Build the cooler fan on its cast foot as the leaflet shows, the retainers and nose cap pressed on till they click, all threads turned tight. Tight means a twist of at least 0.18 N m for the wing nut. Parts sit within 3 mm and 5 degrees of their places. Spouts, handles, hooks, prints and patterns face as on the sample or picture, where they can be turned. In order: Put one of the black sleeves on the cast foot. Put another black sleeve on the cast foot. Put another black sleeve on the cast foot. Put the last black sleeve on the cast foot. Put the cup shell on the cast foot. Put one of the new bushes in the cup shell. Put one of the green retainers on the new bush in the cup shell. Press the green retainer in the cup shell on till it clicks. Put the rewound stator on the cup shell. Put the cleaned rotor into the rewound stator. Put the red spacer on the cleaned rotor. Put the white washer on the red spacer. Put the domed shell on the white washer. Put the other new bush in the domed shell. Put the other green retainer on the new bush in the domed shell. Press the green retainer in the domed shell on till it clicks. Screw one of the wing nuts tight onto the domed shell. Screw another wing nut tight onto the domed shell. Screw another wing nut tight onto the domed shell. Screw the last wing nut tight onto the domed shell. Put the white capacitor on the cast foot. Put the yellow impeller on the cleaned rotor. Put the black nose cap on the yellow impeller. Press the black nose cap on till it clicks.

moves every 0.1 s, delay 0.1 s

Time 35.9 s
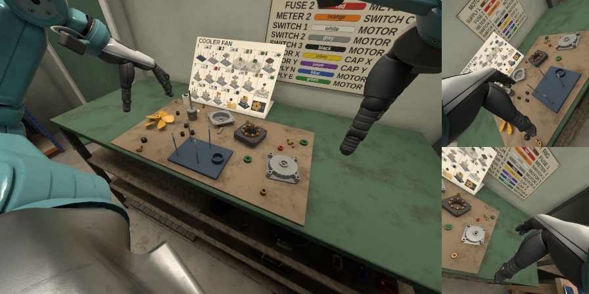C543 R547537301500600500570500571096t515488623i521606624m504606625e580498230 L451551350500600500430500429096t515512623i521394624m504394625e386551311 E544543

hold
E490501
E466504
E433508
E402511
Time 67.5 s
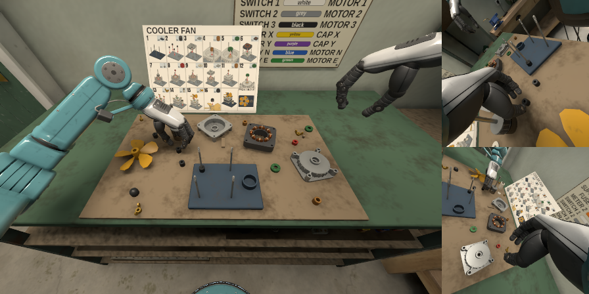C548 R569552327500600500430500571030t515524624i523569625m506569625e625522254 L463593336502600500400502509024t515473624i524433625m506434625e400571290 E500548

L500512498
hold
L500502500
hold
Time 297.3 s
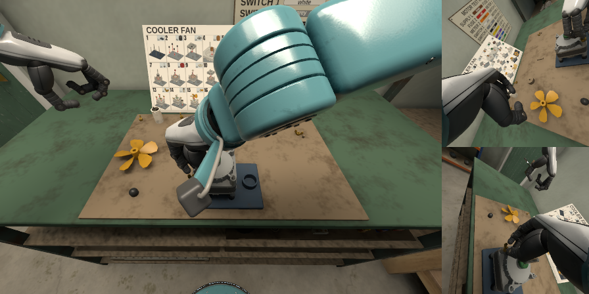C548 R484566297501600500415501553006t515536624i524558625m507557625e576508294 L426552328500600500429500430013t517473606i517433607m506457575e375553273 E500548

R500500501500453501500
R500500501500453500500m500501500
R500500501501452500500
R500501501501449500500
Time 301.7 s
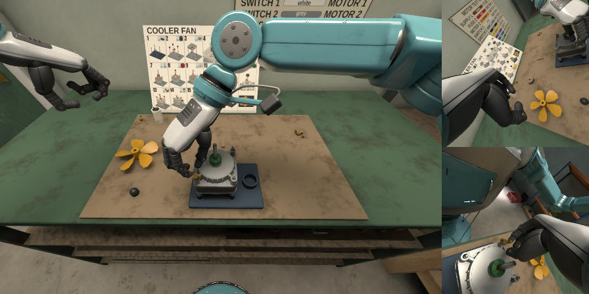C548 R482571301499600499416499445009t515536624i525561626m507558625e570523302 L426552328500600500429500430013t517473606i517433607m506457575e375553273 E500548

hold
Ri495479491
hold
Ri496478491
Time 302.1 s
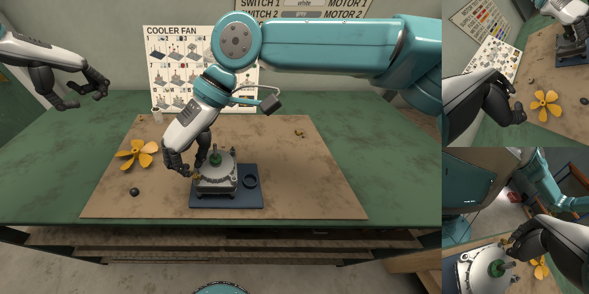C548 R482571301499600499417499445009t515536624i522561626m507558625e570523302 L426552328500600500429500430013t517473606i517433607m506457575e375553273 E500548

Ri498478491
hold
Ri497478490
hold
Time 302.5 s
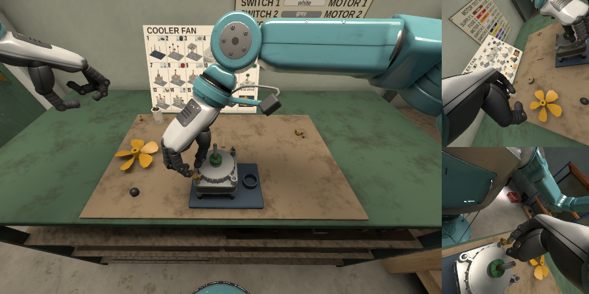C548 R482571302499600499416499445008t515536624i528558626m507558625e570523302 L426553328500600500429500430013t517473606i517433607m506457575e375553273 E500548

hold
hold
Ri489481491
hold
hold
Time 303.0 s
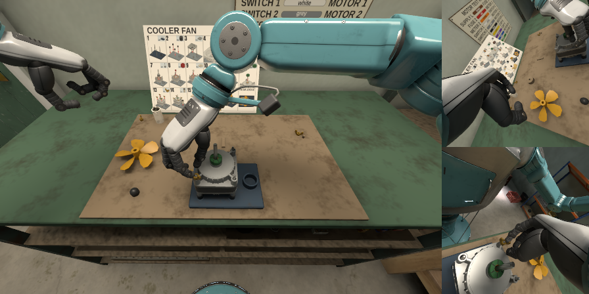C548 R482571302499600499416499446007t515536624i530556625m507558625e570523302 L426553328500600500429500430013t517473606i517433607m506457575e375553273 E500548

Ri490480490
hold
hold
hold
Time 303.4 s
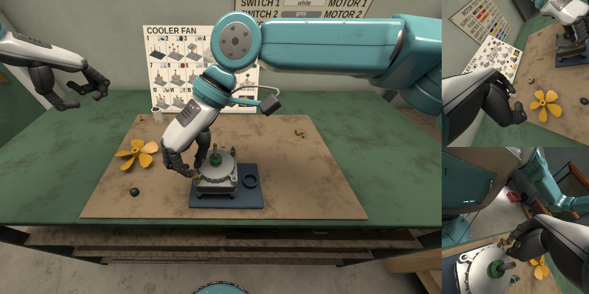C548 R482571301499600499416499445007t515536624i526558625m507558625e570523302 L426552328500600500429500430013t517473606i517433607m506457575e375553273 E500548

R504500504
R501500502501500499500
R498499501
R498499501i495480491
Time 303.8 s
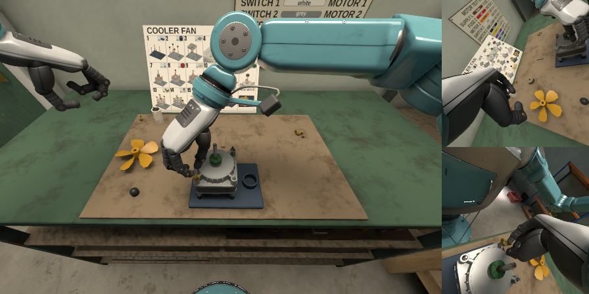C548 R481571301500600500416500445006t515536624i525555624m507558625e569523302 L426553328500600500429500430013t517473606i517433607m506457575e375553273 E500548

Ri495483492
hold
Ri501487494
Ri500488494
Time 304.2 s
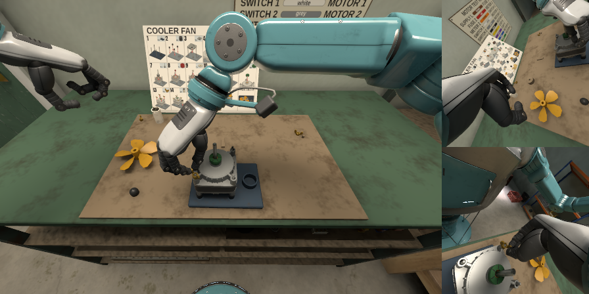C548 R481571300500600500416500445004t515536624i520551623m507558625e569522302 L426552328500600500429500430013t517473606i517433607m506457575e375553273 E500548

Ri500490495
Ri502491496
Ri501492497
Ri501494497
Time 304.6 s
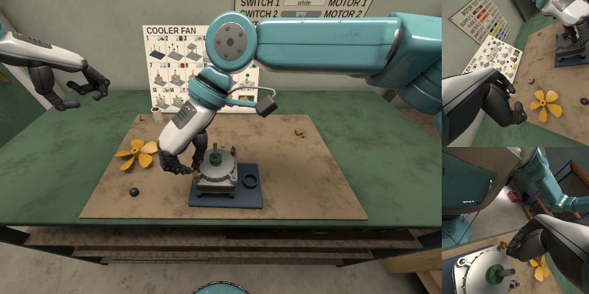C548 R481571301500600500416500445004t515536624i520552623m507558625e569522302 L426552328500600500429500430013t517473606i517433607m506457575e375553273 E500548

R501499501t500494500i500500498m500506500
R501499499t500493500i500504498
R501499498i500506499
R500500498i501507501
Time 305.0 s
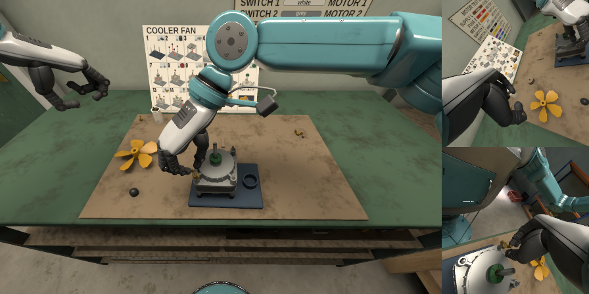C548 R481570300500600500416500445015t515530624i520555622m507564625e569522302 L426553328500600500429500430013t517473606i517433607m506457575e375553273 E500548

Ri503508503
Ri503506503
Ri503504502
hold
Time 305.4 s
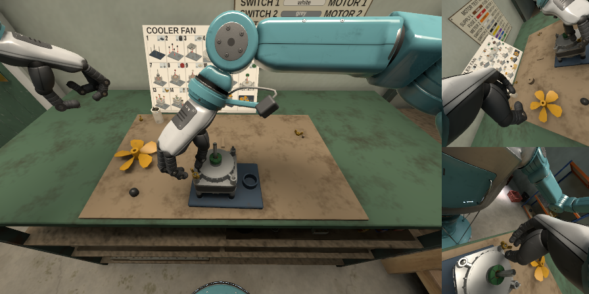C548 R481571300500600500416500445020t515529624i523564625m507564625e569522302 L426553328500600500429500430013t517473606i517433607m506457575e375553273 E500548

hold
R500491500
R500481500
R500467500e500484495
